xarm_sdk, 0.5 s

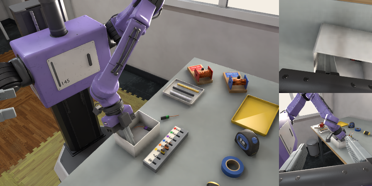R 298 -266 1037, 26 96 -13, 96 -25 9, 94. L 498 -21 828, 47 1 -88, -11 99 -5, 0. Camera 917 -266 1452, -62 45 -65, 64 77 -7
right.set_servo_cartesian([298.0, -266.4, 1037.1, 145.0, -81.0, 110.1])
right.set_gripper_position(850)
left.set_servo_cartesian([498.1, -21.0, 827.5, -176.8, 28.0, -172.2])
left.set_gripper_position(0)

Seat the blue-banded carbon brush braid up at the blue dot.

right.set_servo_cartesian([297.8, -266.2, 1037.2, 144.3, -81.0, 110.9])
left.set_servo_cartesian([495.4, -3.0, 821.6, -176.7, 28.0, -172.3])
